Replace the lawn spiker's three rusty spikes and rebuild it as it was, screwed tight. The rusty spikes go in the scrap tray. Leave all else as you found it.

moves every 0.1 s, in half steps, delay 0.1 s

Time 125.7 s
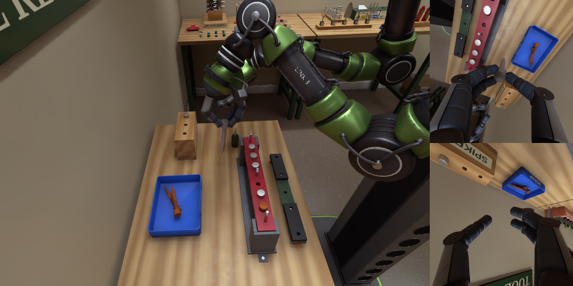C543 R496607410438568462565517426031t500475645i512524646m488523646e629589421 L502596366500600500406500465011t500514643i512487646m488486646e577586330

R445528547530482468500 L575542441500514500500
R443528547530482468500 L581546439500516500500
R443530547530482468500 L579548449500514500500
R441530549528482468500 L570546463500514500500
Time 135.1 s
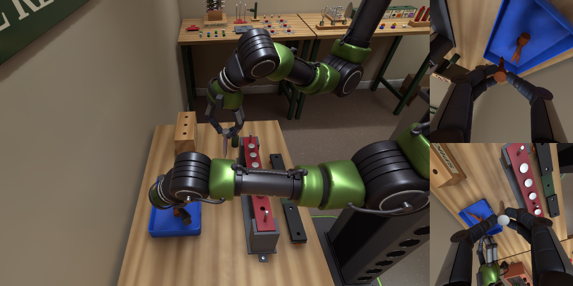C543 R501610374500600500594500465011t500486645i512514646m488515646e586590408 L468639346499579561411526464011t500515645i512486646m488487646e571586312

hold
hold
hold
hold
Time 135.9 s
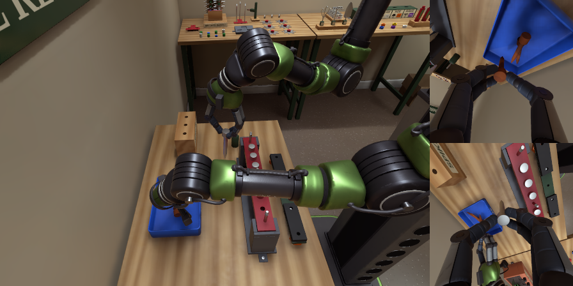C543 R501610374500600500594500465011t500486645i512514646m488515646e586590408 L468639346498579561410526464012t500515645i512486646m488487646e571586312

hold
hold
hold
L502500500
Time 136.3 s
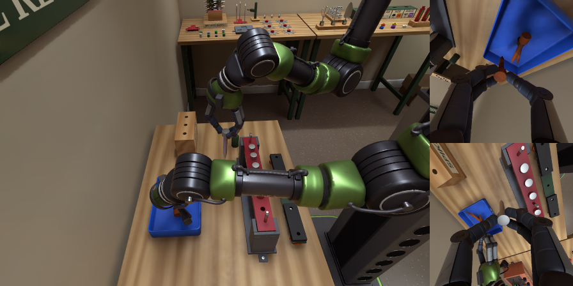C543 R501610374500600500594500465011t500486645i512514646m488515646e586590408 L468639346498579561410526464012t500515645i512486646m488487646e571586312

L502516500
L502534500t500492497m500508497
L502550498i500507497
L502556496
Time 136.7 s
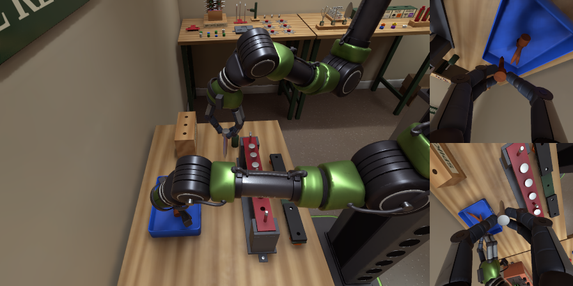C543 R501610374500600500594500465011t500486645i512514646m488515646e586590408 L468642346498579561410526464012t500515645i512486646m488487646e571586312

L504552484
L504544472
L504540466t500490496i500508497m500509496
L504540466i500509497
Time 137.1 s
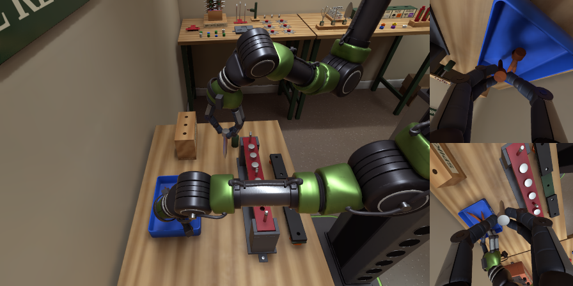C543 R501610374500600500594500465011t500486645i512514646m488515646e586590408 L468650345499579562410526464012t500515645i512486646m488487646e569585311

L502540472t500488496
L502534478t500487495i500511496m500510497
L502522486t500486494
Li500510496m500509497
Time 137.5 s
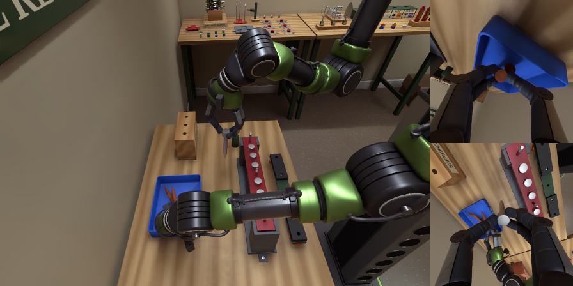C543 R501610374500600500594500465011t500486645i512514646m488515646e586590408 L468658338498578562410526464012t500516645i512486646m488488645e568585310

L502502498t500487495m500508498
hold
hold
hold
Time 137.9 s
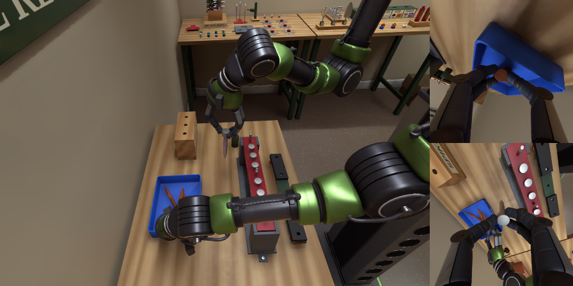C543 R501610374500600500594500465011t500486645i512514646m488515646e586590408 L468660338498578562410526464012t500516645i512486647m488488645e567584309

Lt500488495i500509496m500507498
L502500500t500494497i500505498m500503499
L502500500498498500500t500499500i500501500m500501500
Lt500501500i500498500m500499500
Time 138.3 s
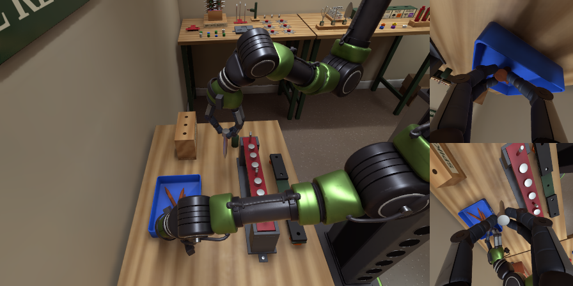C543 R501610374500600500594500465011t500486645i512514646m488515646e586590408 L468660338498578562410526464013t500517645i512486647m488488644e567584309

L502498502t500502500i500497500m500497501
L502488496500500500500t500503499i500496499m500496500
L502472484500502500500t500507500i500492500m500492501
L502446478496500500500t500506500m500492501
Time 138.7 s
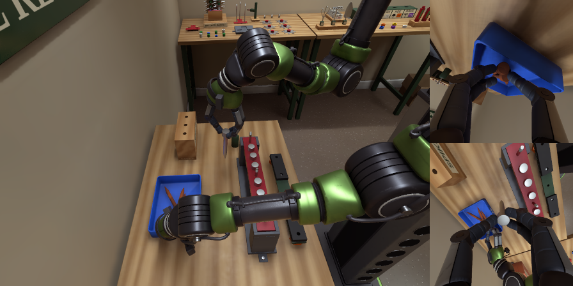C543 R501610374500600500594500465011t500486645i512514646m488515646e586590408 L468660337498579561411526463018t500520645i512483647m488485645e568585310

L502418478488496498500i500495500
L504396486482494496500t500501500m500496501
L504382492478492496500
R506498490500496500500 L512380486474490496500
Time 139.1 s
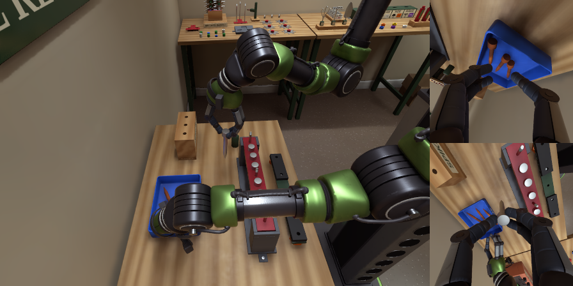C543 R501610374500600500594500465011t500486645i512514646m488515646e586590408 L468648334498582557411525461031t500525646i512476647m488478646e571586309

R510498472500490500500 L528388470470488496500
R517498442500484500500 L549414451468488494500m500499500
R523498416500476500500i500489496m500489496 L569448431470488494500
R529498394500470500500 L581476417472490494500
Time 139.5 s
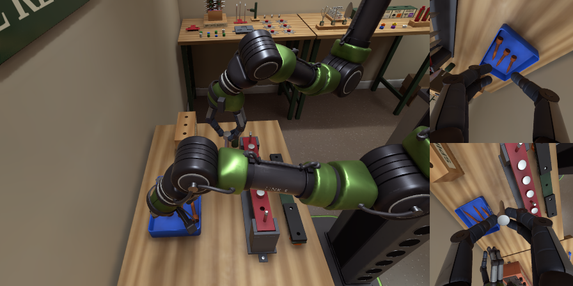C543 R502610371500600500595500469011t500486645i512514646m488515646e585590407 L471630330497590544414520452032t500525646i512476646m488477646e575587311

R533498382500466500500 L589494411474490496500
R539498380500464500500 L589498411474490496500
R549498383500462500500 L589500413474490496500
R561502399498462500500 L587498413472492494500
